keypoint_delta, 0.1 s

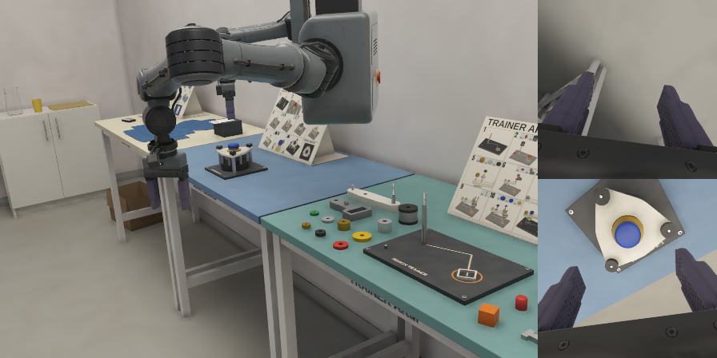R -176 373 2087, 0 100 0, 11 0 -99, 94. L -270 429 1236, 0 100 0, -97 0 25, 67. Base. Camera 601, -2 30 95, 100 7 0

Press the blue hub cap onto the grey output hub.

done
